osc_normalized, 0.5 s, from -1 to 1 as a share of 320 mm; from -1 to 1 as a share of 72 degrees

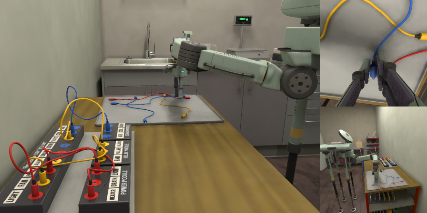R 540 -475 40, -2 0 -100, 17 -99 0, 13. Base. Camera 768 894 357, -9 -96 -27, -100 9 0

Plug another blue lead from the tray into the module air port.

[0.116, 0.041, 0.381, 0.011, -0.177, -0.138, 0.81, 0.000, 0.000, 0.000]
